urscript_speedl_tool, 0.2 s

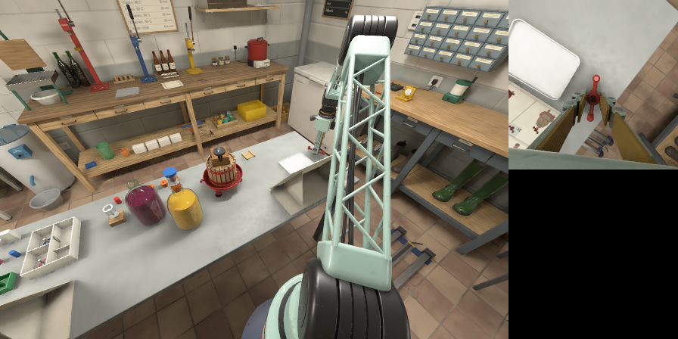R 406 759 976, 0 100 0, 54 0 84, 33. Camera 1588, 0 70 72, 100 0 0

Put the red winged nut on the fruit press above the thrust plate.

speedl(in_tool([0.034, -0.054, -0.176, 0.00, 0.00, 0.00]), a=5)
rq_move(229)
